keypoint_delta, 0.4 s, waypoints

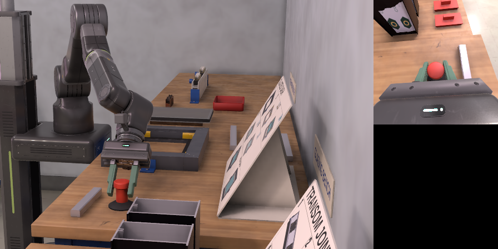R -147 453 1239, -9 71 -70, -99 -1 12, 37. Base. Camera 495, 0 23 97, 100 -1 0

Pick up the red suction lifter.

R502463518466500504538500495
